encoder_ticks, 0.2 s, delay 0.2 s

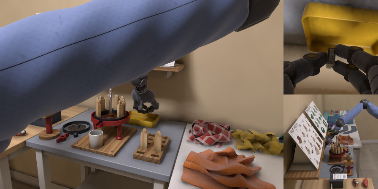R joints 118 32 -120 108 -43 -17 52, 923 -61 85, 64 24 -73, -35 94 0, 7, tips 0 -15 176, 15 15 178, -15 14 178. Torso joints 453. Base. Camera 141 -580 395, 79 56 -24, 59 -81 3
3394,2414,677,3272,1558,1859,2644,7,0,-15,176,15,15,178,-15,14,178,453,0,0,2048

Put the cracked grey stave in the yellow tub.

3377,2421,680,3277,1574,1840,2654,0,0,-2,170,15,5,174,-15,2,173,453,0,0,2048
